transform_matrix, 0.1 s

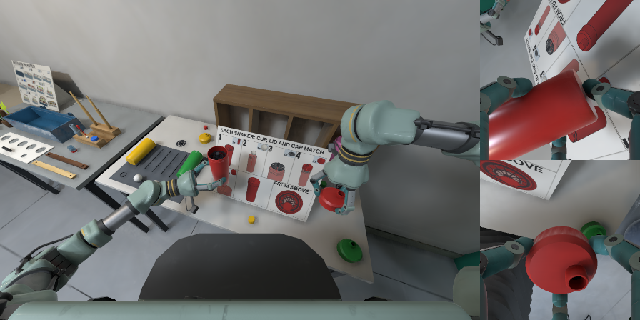R 333 -271 1022, -13 -8 -99, -50 -85 14, 64, tips 0 -39 146, 36 20 147, -35 20 146. L 451 71 964, 31 -95 0, 0 0 -100, 60, tips 0 34 146, 34 -21 146, -33 -21 146. Base. Head 0 48. Camera 103 0 1442, 67 0 -75, 0 -100 0
right matrix: 0.855 -0.502 -0.131 0.333 -0.514 -0.854 -0.083 -0.271 -0.070 0.138 -0.988 1.022; gripper: 0.064; thumb: 0.000 -0.039 0.146; index: 0.036 0.020 0.147; middle: -0.035 0.020 0.146
left matrix: -0.952 -0.003 0.305 0.451 -0.305 0.003 -0.952 0.071 0.002 -1.000 -0.003 0.964; gripper: 0.060; thumb: 0.000 0.034 0.146; index: 0.034 -0.021 0.146; middle: -0.033 -0.021 0.146
base: 0.000 0.000 0.000
head: 0.000 0.838

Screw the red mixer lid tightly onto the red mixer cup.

right matrix: 0.946 -0.293 -0.140 0.346 -0.305 -0.949 -0.079 -0.212 -0.109 0.118 -0.987 1.063; gripper: 0.049; thumb: 0.000 -0.011 0.136; index: 0.000 -0.001 0.129; middle: 0.000 0.000 0.129
left matrix: -0.969 -0.004 0.247 0.452 -0.246 -0.006 -0.969 0.034 0.005 -1.000 0.005 0.960; gripper: 0.044; thumb: 0.000 0.024 0.144; index: 0.000 -0.012 0.132; middle: 0.000 -0.010 0.132
head: 0.002 0.838
